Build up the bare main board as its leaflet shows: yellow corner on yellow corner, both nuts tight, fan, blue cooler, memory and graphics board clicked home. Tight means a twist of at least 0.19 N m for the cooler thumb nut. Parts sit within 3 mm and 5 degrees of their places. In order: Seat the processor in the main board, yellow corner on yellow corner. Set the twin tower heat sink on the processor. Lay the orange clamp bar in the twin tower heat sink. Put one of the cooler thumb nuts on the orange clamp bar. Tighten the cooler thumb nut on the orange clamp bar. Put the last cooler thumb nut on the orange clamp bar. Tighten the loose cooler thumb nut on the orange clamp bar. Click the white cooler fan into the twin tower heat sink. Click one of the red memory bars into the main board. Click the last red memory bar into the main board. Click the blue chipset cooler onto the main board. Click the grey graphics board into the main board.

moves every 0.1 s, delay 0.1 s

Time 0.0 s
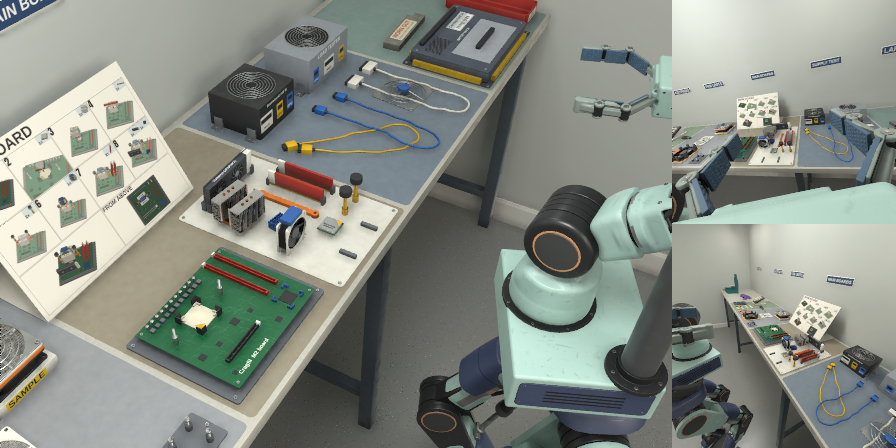C543 R602662515405508531531493595138e650630410

hold
Re496494503
Re490484508
Re486478512
Re484477514
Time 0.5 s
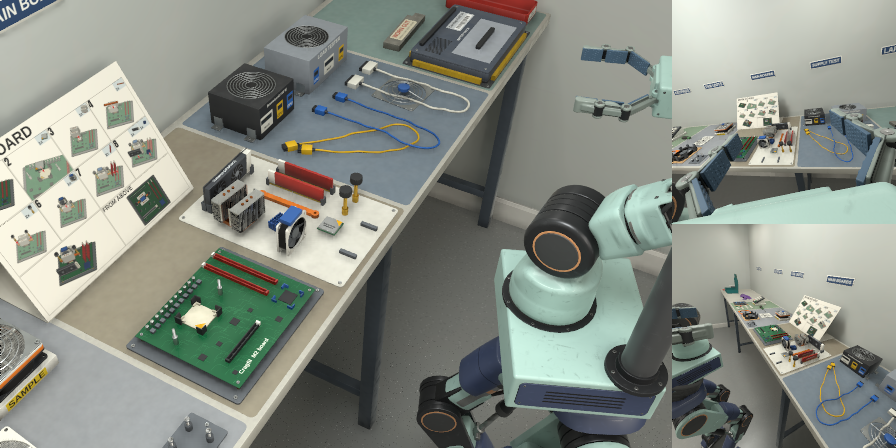C543 R602662514405508531531493595138e648627412

Re487483511
hold
hold
hold
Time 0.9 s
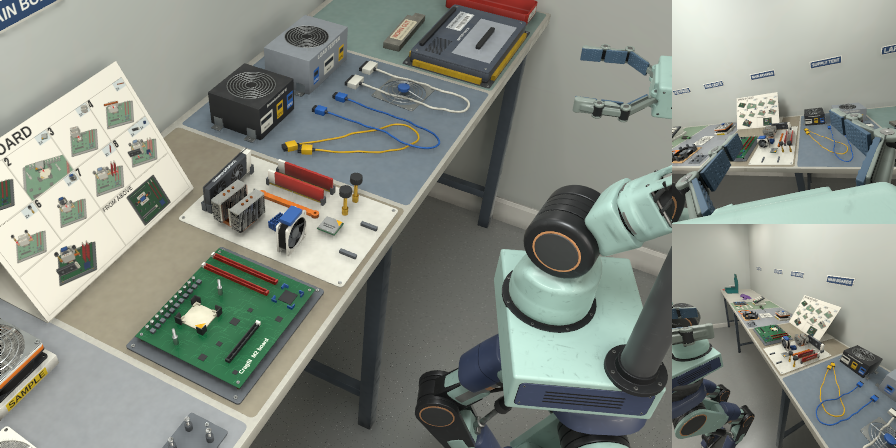C543 R602662514405508531531493595138e643620416

B500498496
B501493488
B501485478
B501479468
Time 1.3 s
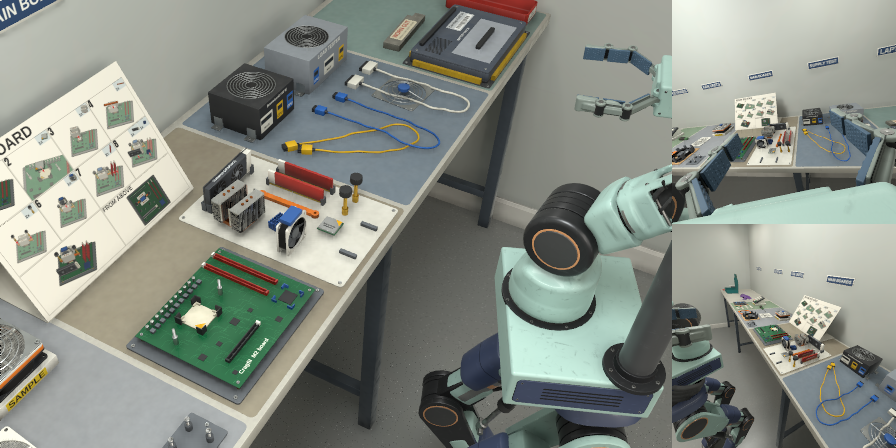C543 R603662516406508534533493594138e643620416

B501474459
B501470452
B501467447
B501466446
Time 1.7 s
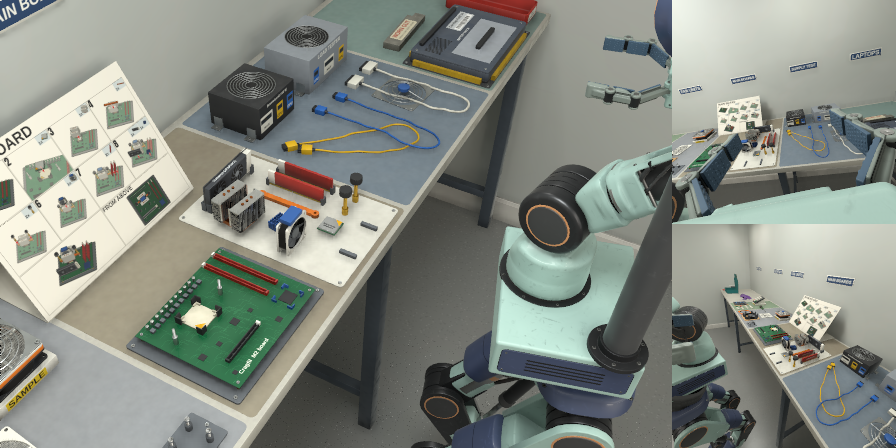C543 R614662526411508545545493589138e640620422

B501465446
B501467449
B501471453
B500476461
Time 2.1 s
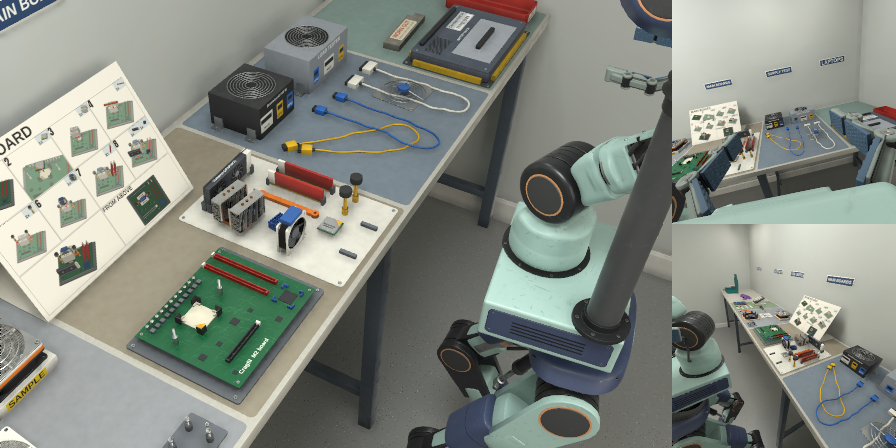C543 R628662537420508559559493581138e638620429

B500481470
B501487479
B501494489
hold
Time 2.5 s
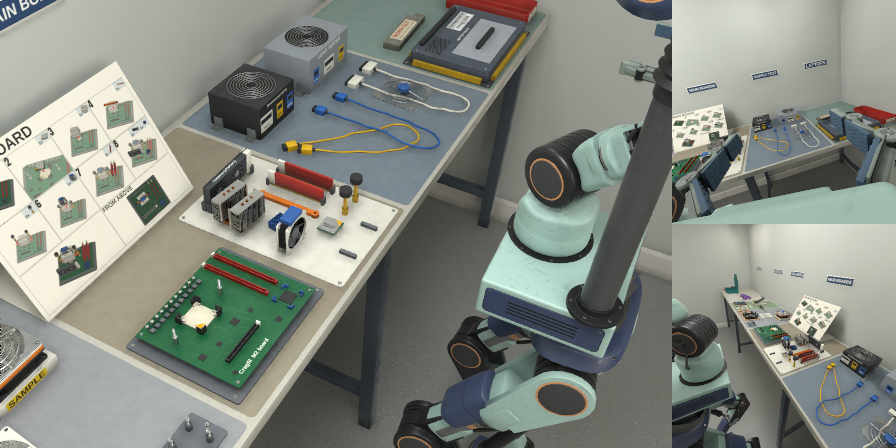C543 R636662541425508565565493576138e637620434

hold
hold
hold
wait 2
R500497500
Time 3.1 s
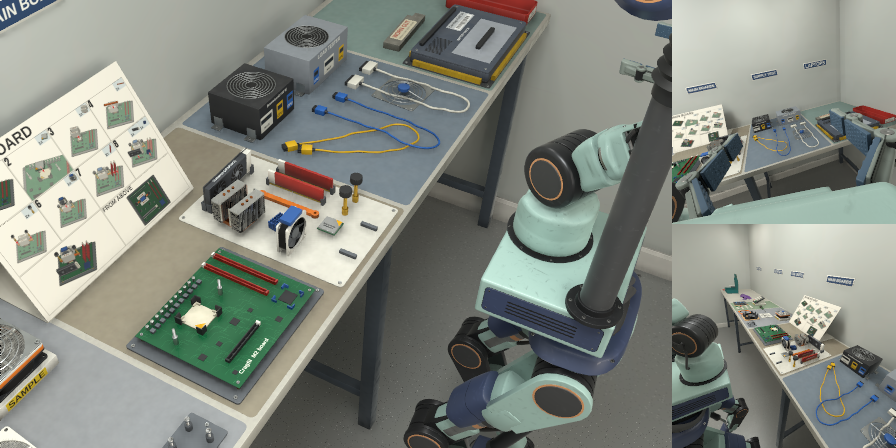C543 R636662541425508565565493576138e637620434

R500490500e500491500
R500482500e500482500
R500477500e499477500
R500475500e498477500
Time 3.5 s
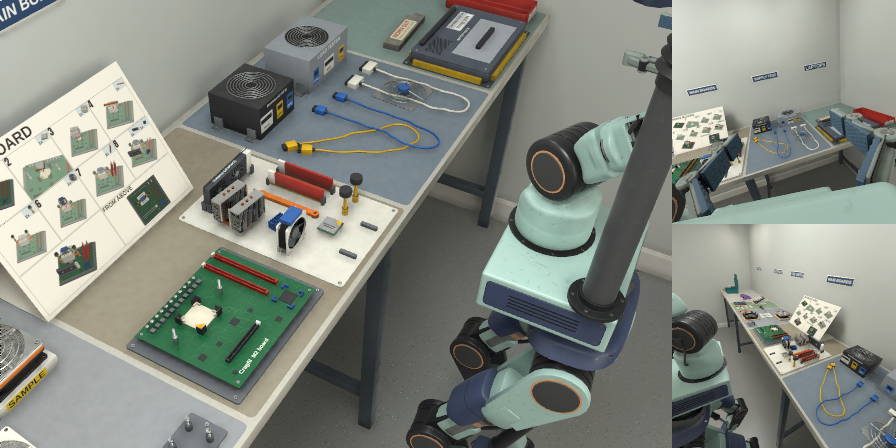C543 R636656541425508565565493576138e636616434

R500477500e499478500
R500479500e500479500
R500479500e500479500
R500481500e501481499
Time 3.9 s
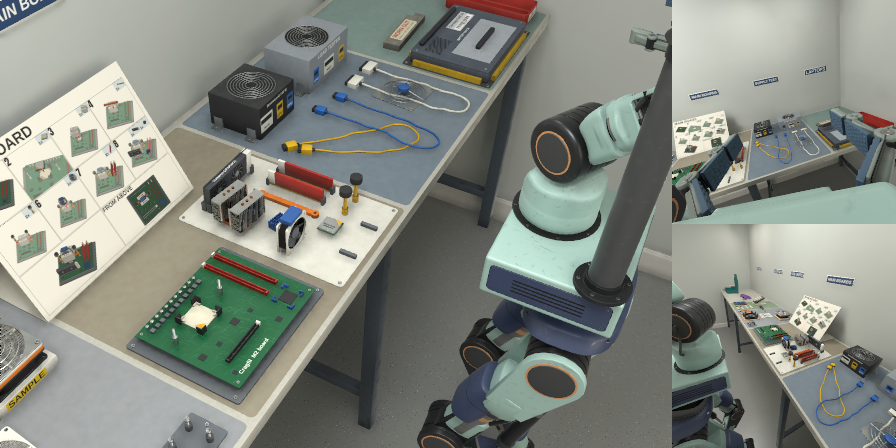C543 R636646541425508565565493576138e636606434

R500488500e504484499
hold
R500499500
hold
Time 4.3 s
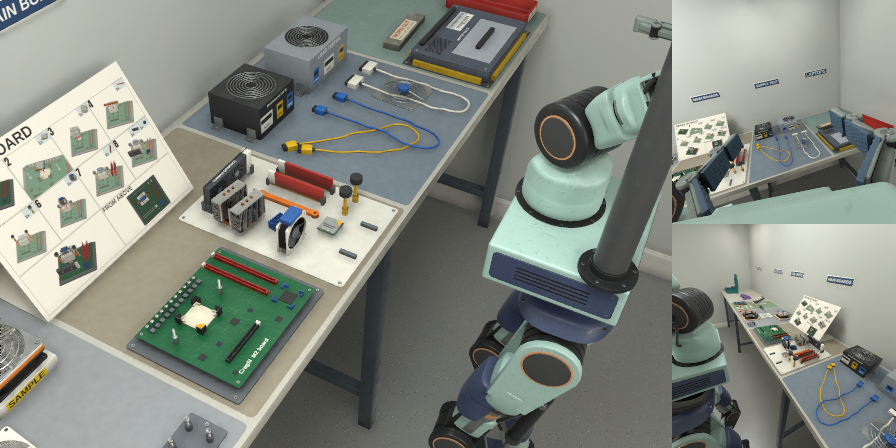C543 R636642541425508565565493576138e637600434

hold
hold
R500500500
R499501501500499499500
R496502503500498497500
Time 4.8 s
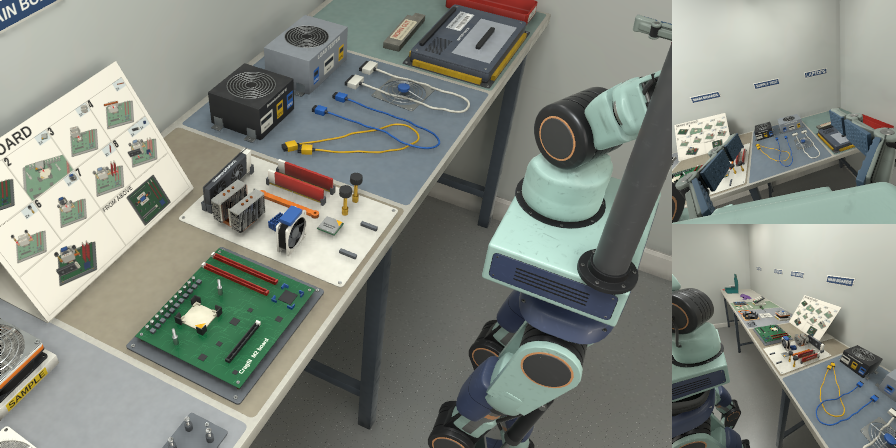C543 R636641541425508565565493576138e637600434

R492503506500497495500
R488505508499495492500e498490512
R484508509499493490500e498487516
R480510511500491487500e497485520
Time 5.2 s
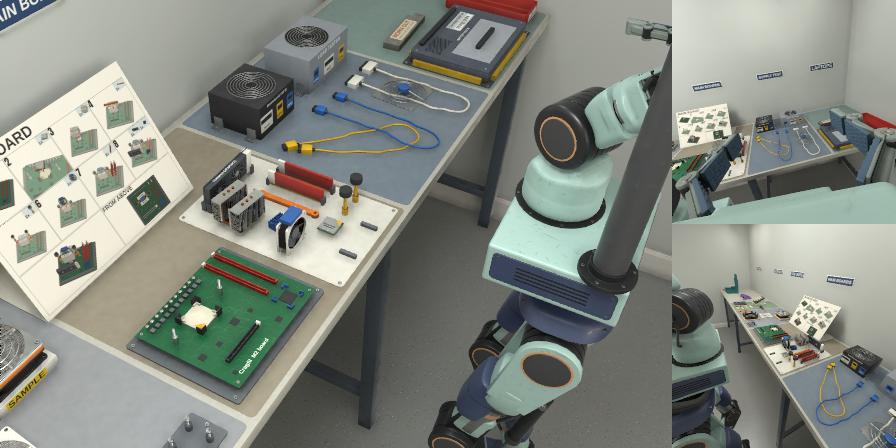C543 R632643543422516560559488580138e637598437

R477512512500490485500e495484522
R473515513500487483500e493482526
R470518513501485481500e492481530
R469520512501482479500e488481532
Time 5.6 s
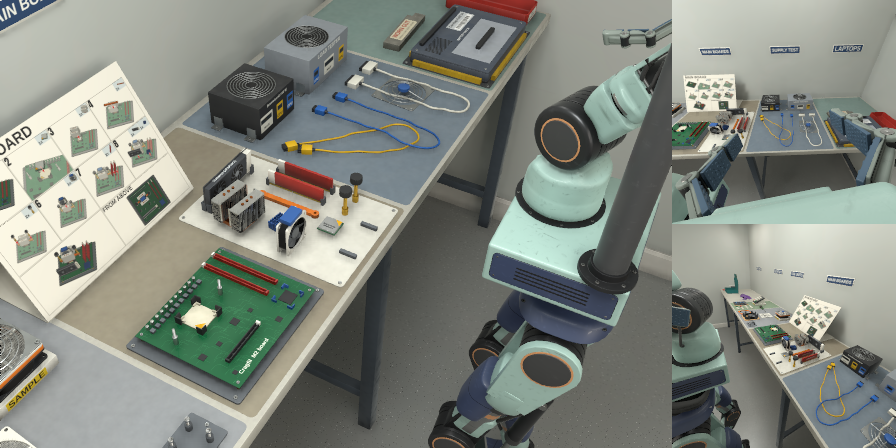C543 R622649549418534546540476588138e635591447

R466522510502480478500e484480535
R465525509503477477500e480480537
R464527506503474476500e477481538
R464529504504471475500e471483539
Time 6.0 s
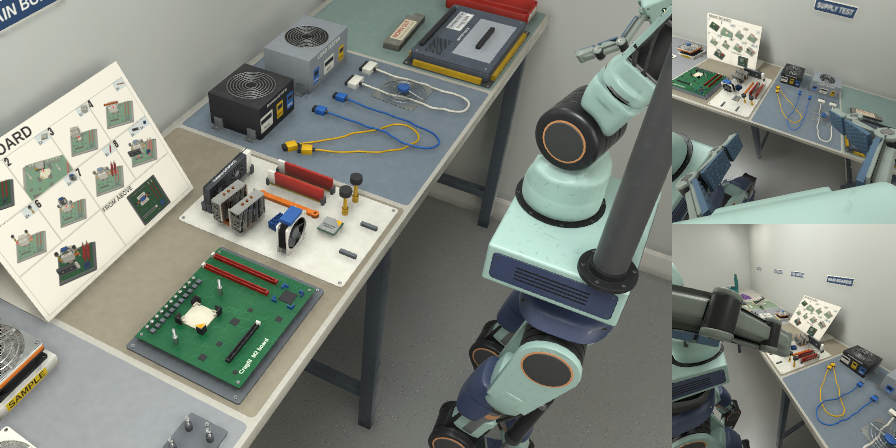C543 R607659553423561522499466594138e629582462

R464531502506467475500e466485538
R467529502508464475500e464488533
R474523503510464477500e467491523
R479518504511465480500e471495516
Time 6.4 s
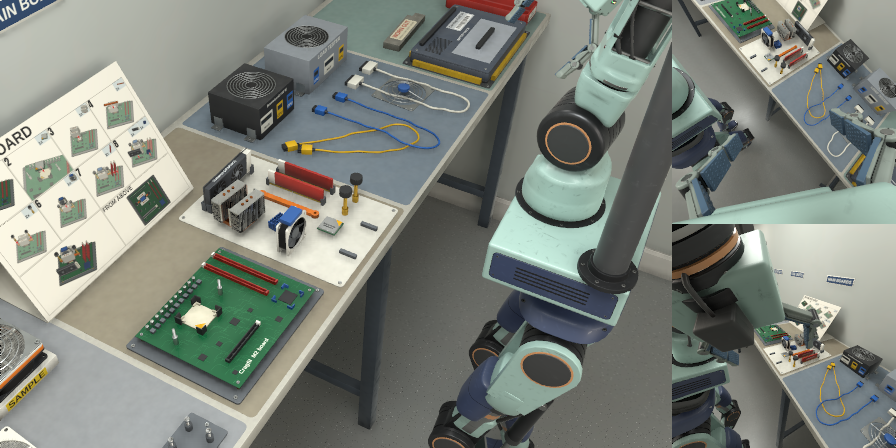C543 R592672554448585495441469574138e615576478

R481517505511464482500e473497514
R479518506509463484500e474498515
R476519507508461485500e473499516
R474519506507460486500e473500516
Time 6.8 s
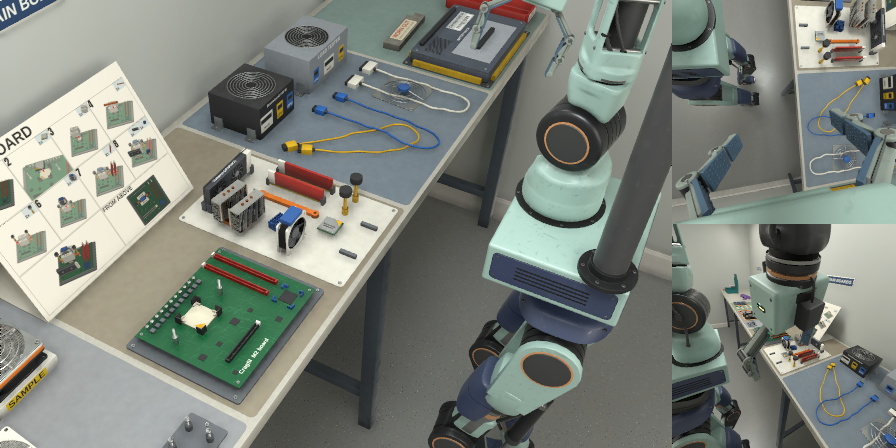C543 R583680557479597487405482525138e602574486

R473520505506459487500
R470522504504457489500
R466523502502456491500
R463524499501457492500e477505517
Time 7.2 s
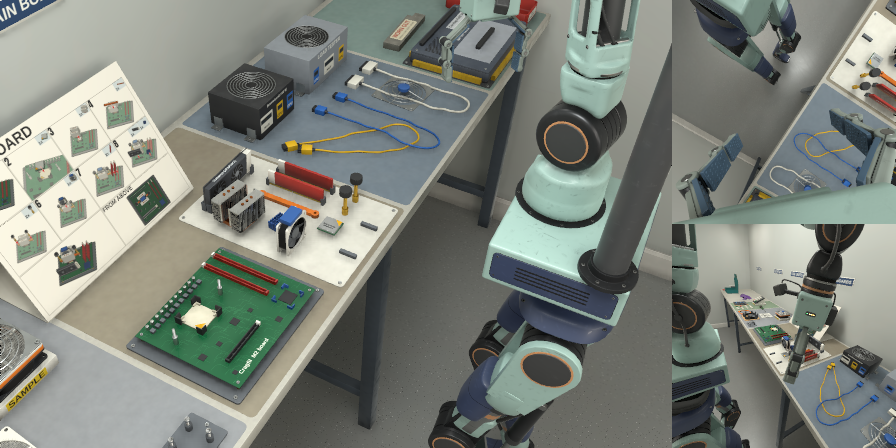C543 R571689559506599489408501461138e590574494

R462524496501458494500e481506517
R460525494499457496500e481506516
R457525490498457497500e480507516
R456525486497459498500e482508516
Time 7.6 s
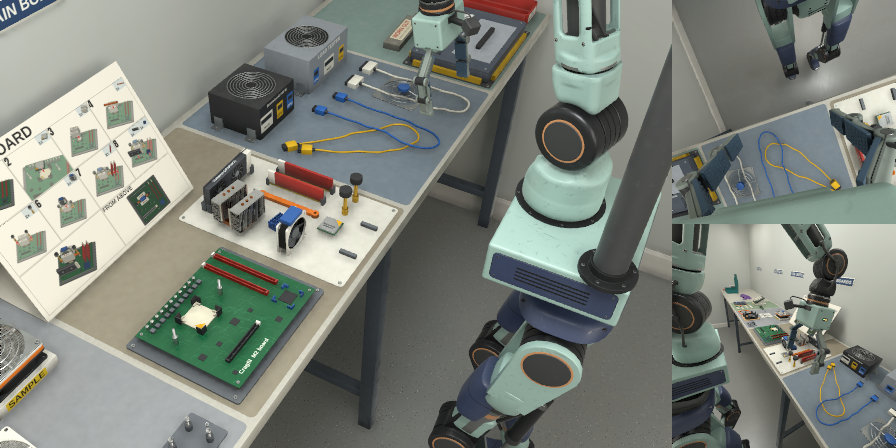C543 R553700557520598497451508413138e580577501

R457524482496462500500e484508515
R457523478496463501500e485508514
R458521475495464502500e487508513
R459519473495466503500e489508513
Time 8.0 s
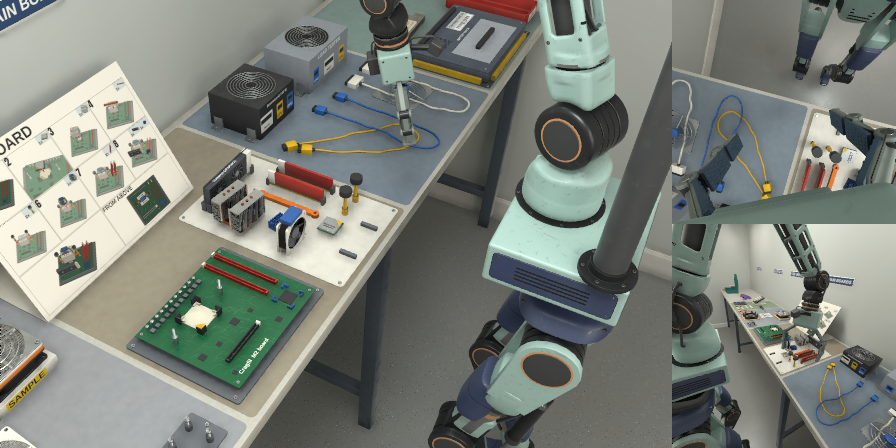C543 R534710549522598504508502400138e572581508

R461516471495468505500e490507512
R463514469495470505500e492506512
R466511469495473505500e493507511
R468509470495475505500e494507510
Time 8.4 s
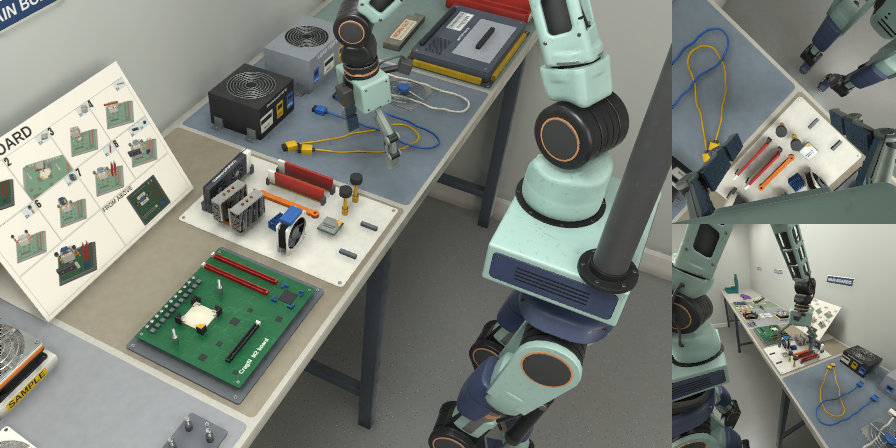C543 R517717536514599506553497415138e567584514

R471506471495478505500e495506509
R475504473496481506500e496505508
R479503476496483505500e497504507
R483502479497486504500e498504506
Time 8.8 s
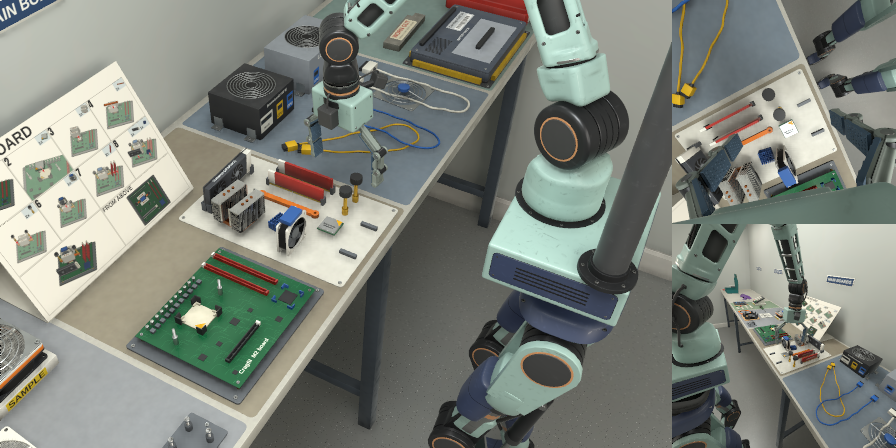C543 R505719524506600503578497437138e564587518

R486501483498490504500e498503505
R490500487498492503500e499502504
R494500492498495502500e500501503
R496500496499498501500e500501502
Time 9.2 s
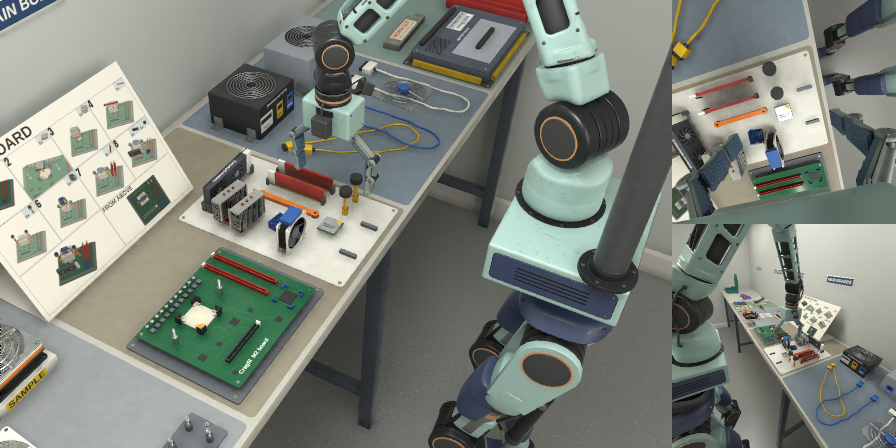C543 R500719517501600500586499450138e563589520

R499500498
hold
hold
hold
R500511500500499500460
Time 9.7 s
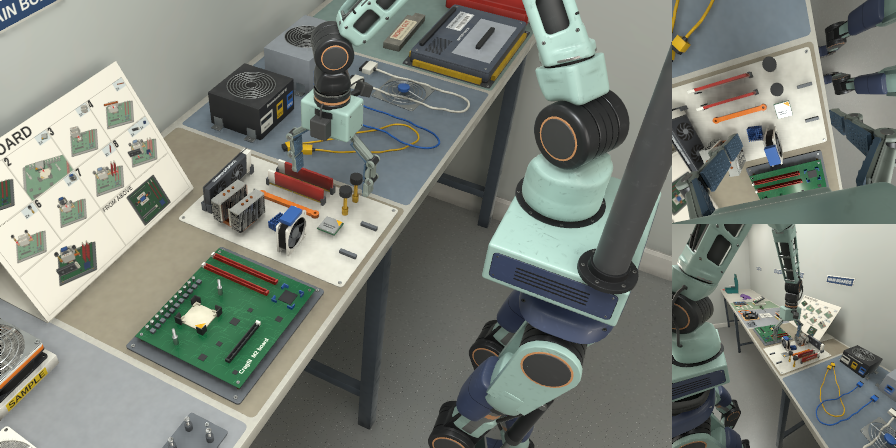C543 R499719516500600500587500450138e563589520

R499524500500499501460
R499534500500500501460
R499538500501500500460
R499533500501499500460
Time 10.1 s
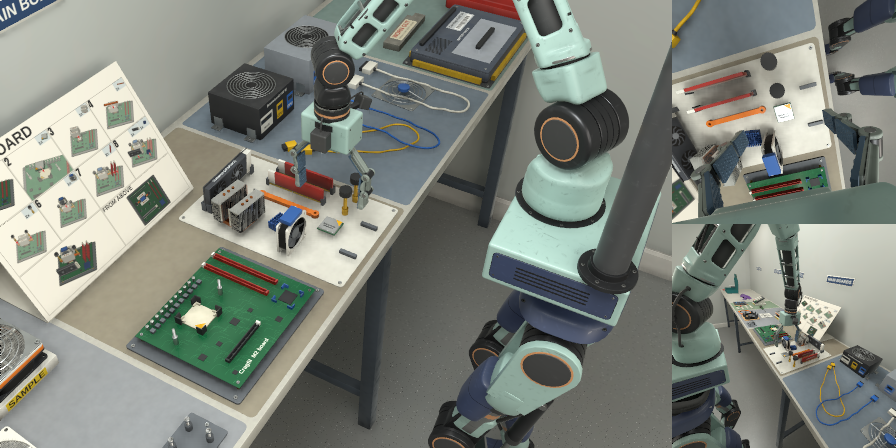C543 R499728516500600500587500451116e557593523

R499523500500499501460
R501511500500500501461
hold
hold
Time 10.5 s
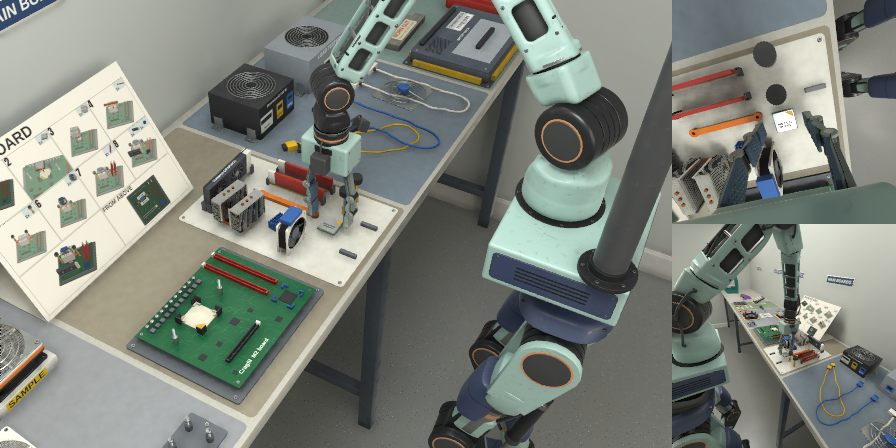C543 R499739516499600500587500452058e551598525

hold
R500505499
R500510499
R499510499
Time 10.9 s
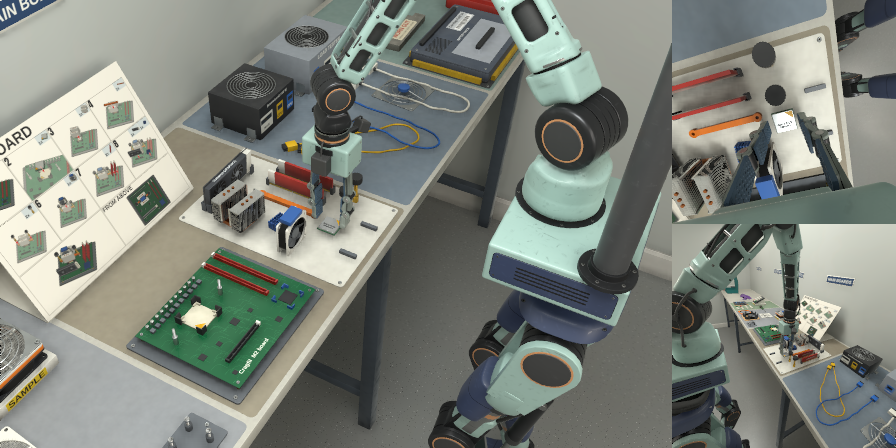C543 R499740516499600500587501451049e550598525

R499506500
hold
R500501500
R500500500500500500478
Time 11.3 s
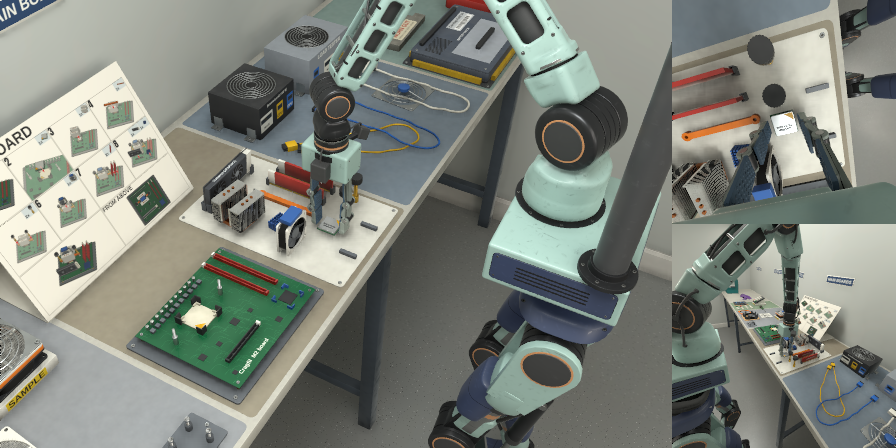C543 R499743516499600500587501452049e548600525

hold
R500500500
hold
hold
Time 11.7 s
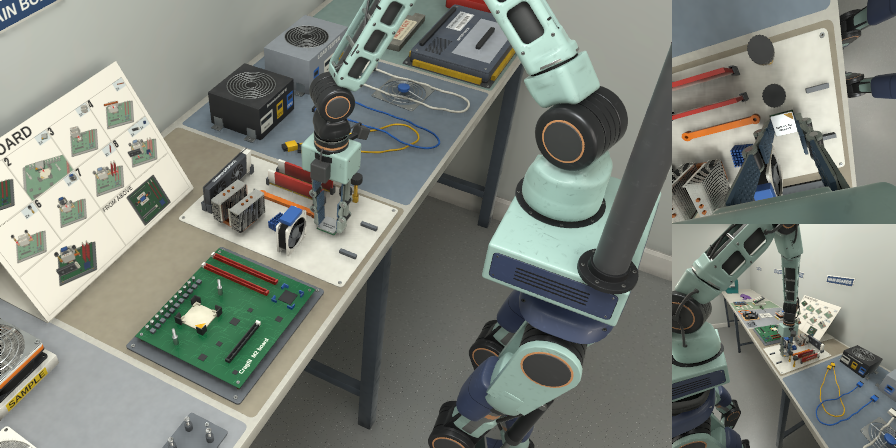C543 R499743516499600500587501452037e548600525

hold
hold
hold
R500488499
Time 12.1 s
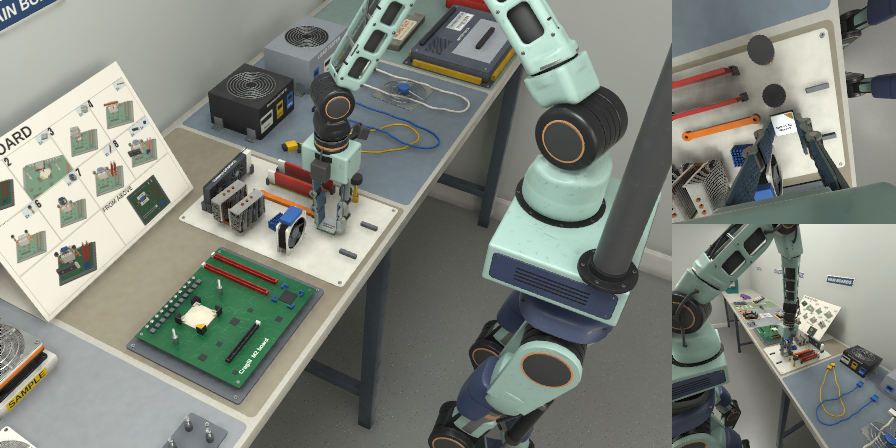C543 R499743516499600500587501452036e548600525

R500475496500502500500
R499466487500506500500
R498465475500511500500
R496474463500516499500
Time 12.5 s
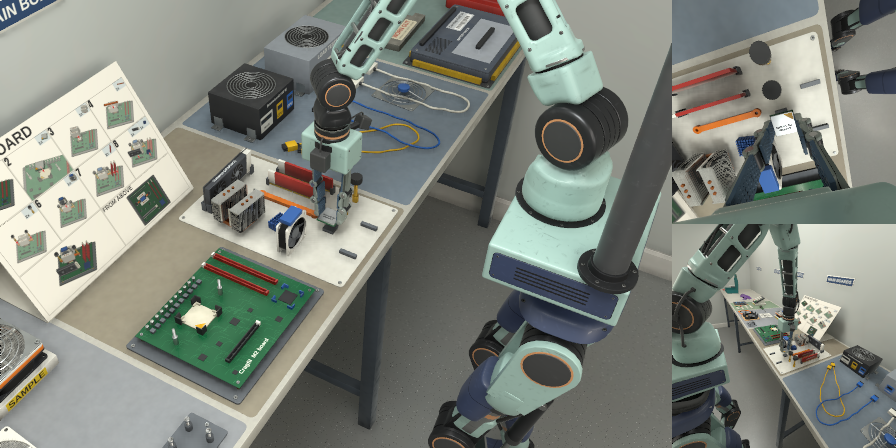C543 R499734513499600500585501448036e553595522

R495486453499520499500
R493497450499521500500
R491501450500523500500
R488502450500524500500
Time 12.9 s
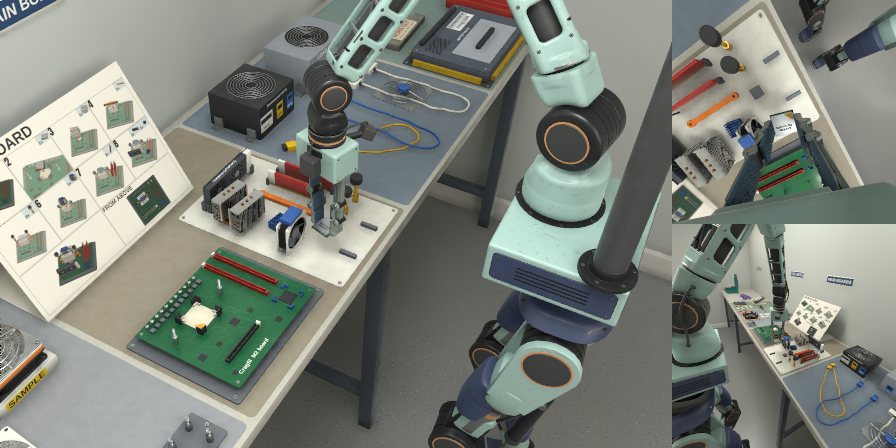C543 R496726495499600500568501427036e552590509

R484502451500525500500
R478502455499526500500
R472502458499527501500e477513478
R465503464500528501500
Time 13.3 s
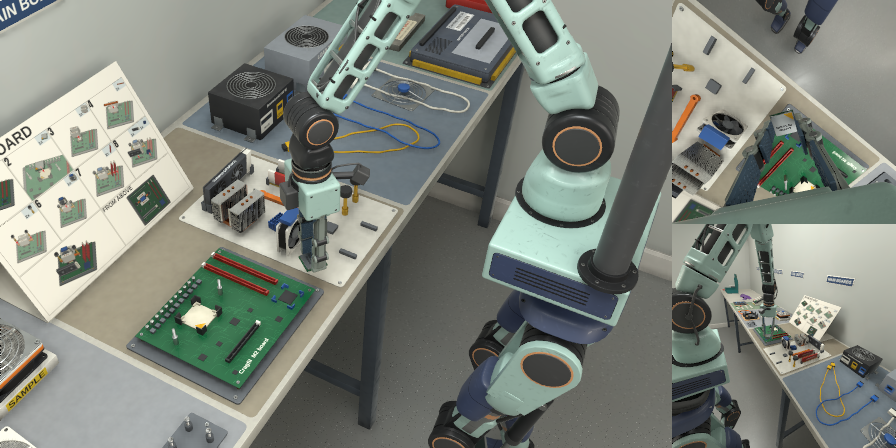C543 R489727474500600500536500407036e543592496

R460502470500527501500
R454502477499526500500
R452502485500524501500
R450502490500523501500
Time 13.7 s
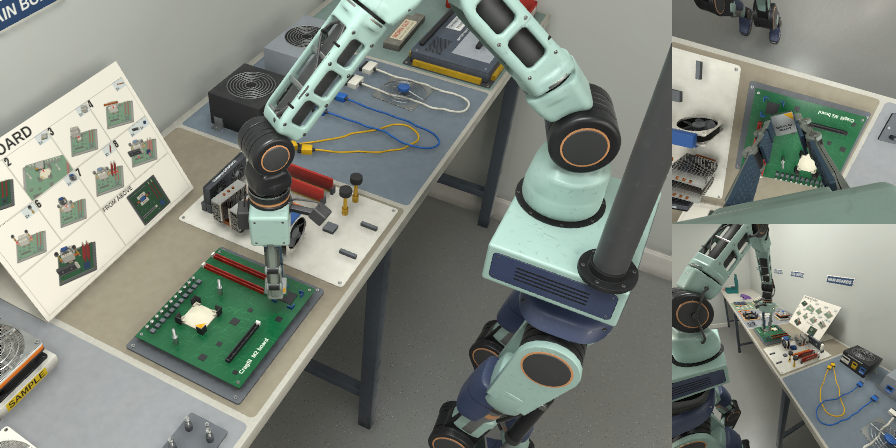C543 R472728460500600500496500400036e532600488

R450503491500521501500
R451506492500521501500
R455509493500519501500
R468513495500513502500
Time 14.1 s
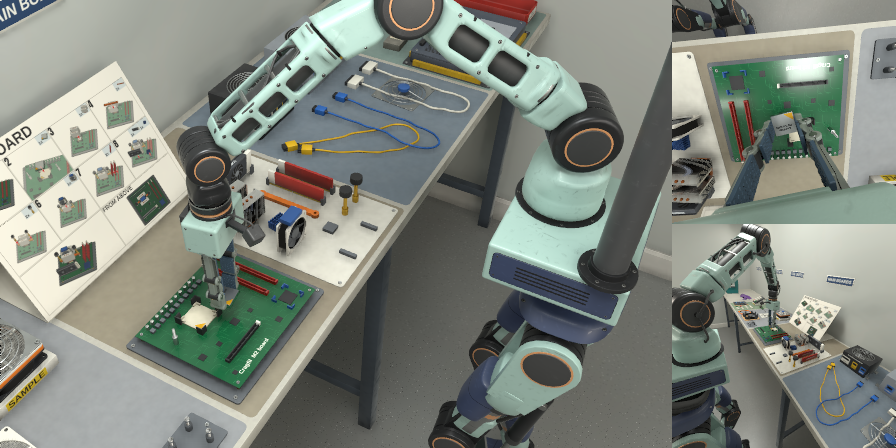C543 R451730456501600500464500407036e521614481

R482514498500507502500
R492509500500503501500
hold
hold
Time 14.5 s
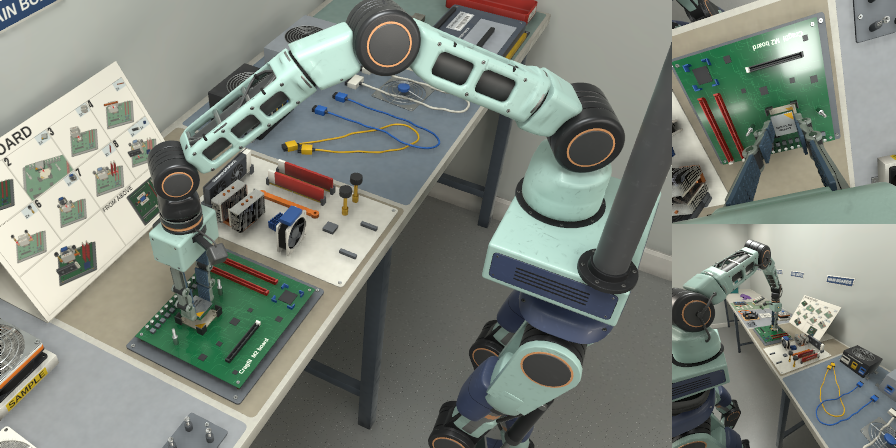C543 R441735455500600500451500413036e515623478

R501499500500500501500
hold
R500500500
R500501500
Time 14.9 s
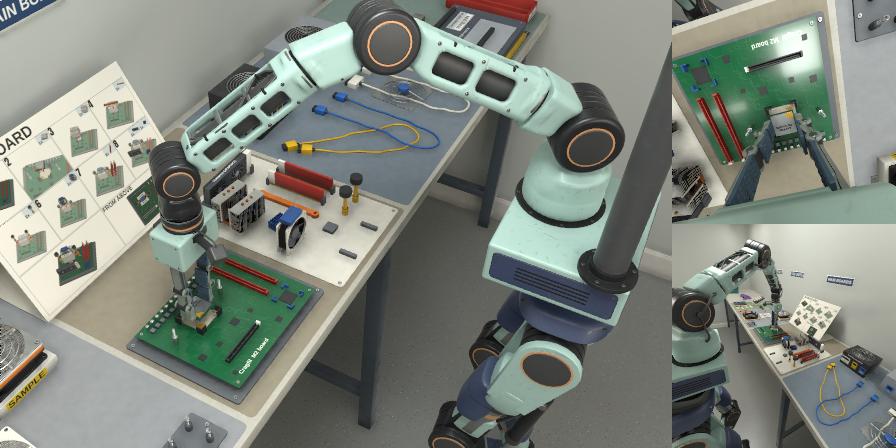C543 R441735455499600500451500413036e516623478

R501504499
R501508498
R501509498
R500507499
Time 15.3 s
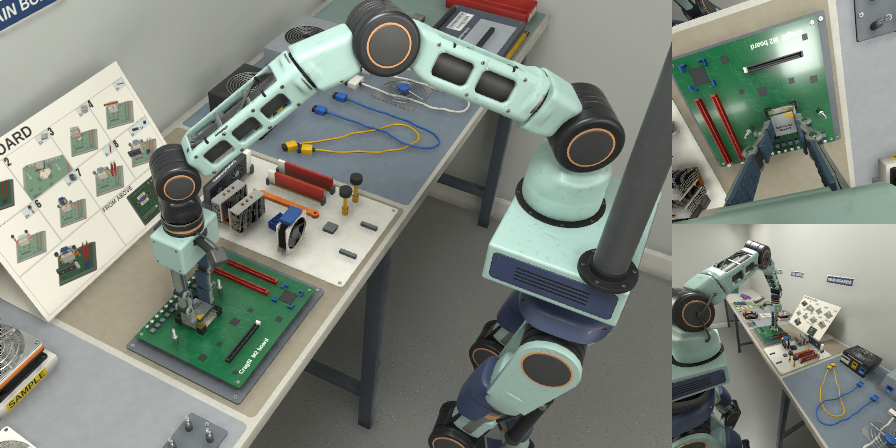C543 R441737455499600500451500413036e515624478

R500505500
R500504500
R500503500
R500502500
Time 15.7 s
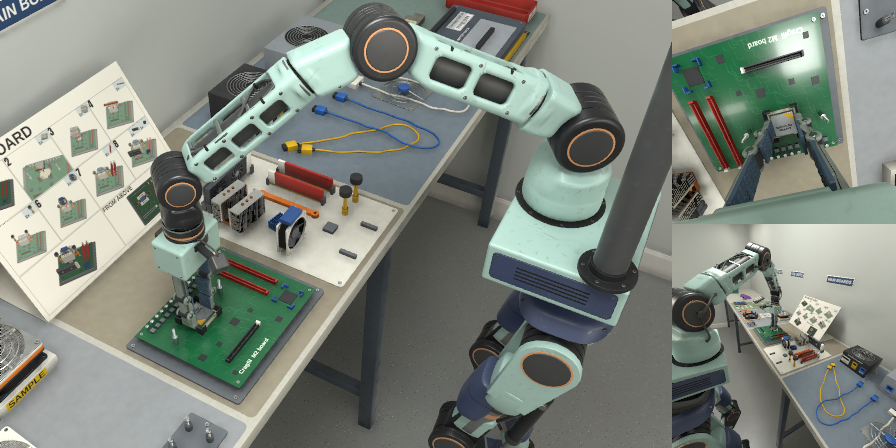C543 R441739455499600500451500413036e514625478

hold
hold
R500501500500500499511
hold
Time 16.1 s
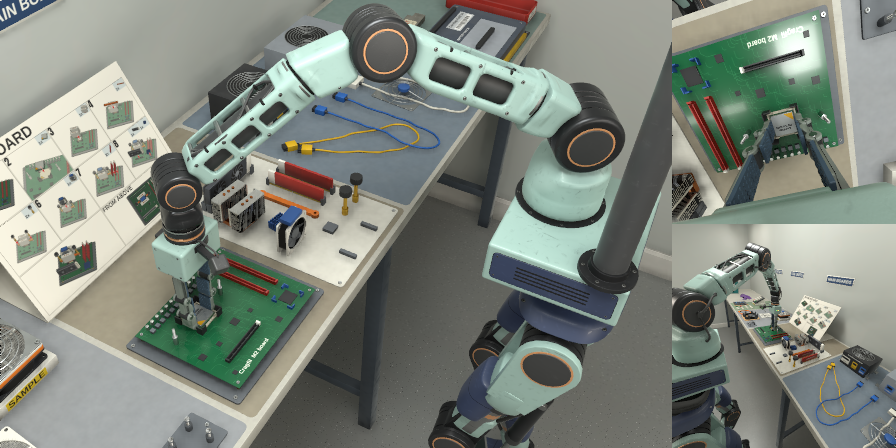C543 R441740455499600500451500413036e514625477

hold
hold
R500498500
R500488501499501500500
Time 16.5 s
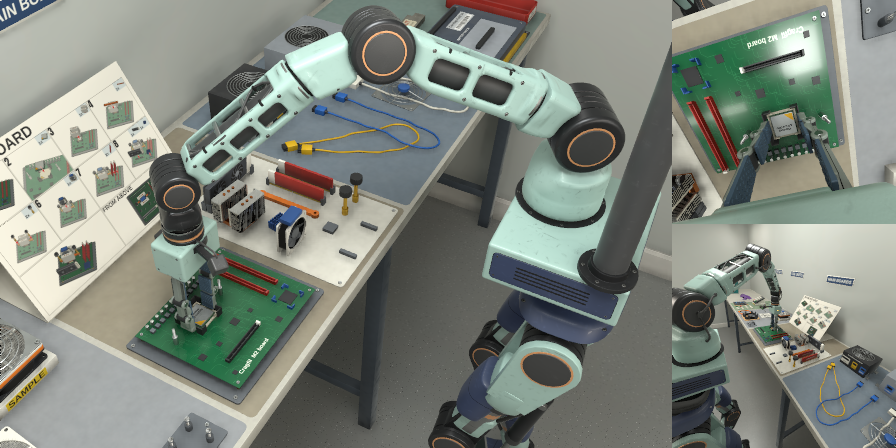C543 R441740455500600500451500413047e514626477

R501475504499503499500
R502464512498508497500
R504462521496514494500
R506467532493522491500
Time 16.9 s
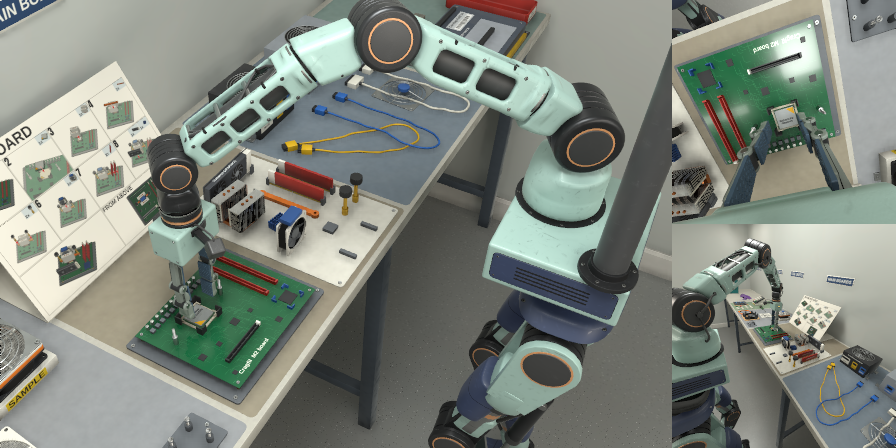C543 R442731457502600499446500416047e516621480

R508477539490528489500
R508487542489530490500
R508493542488530491531
R508498540487529493500
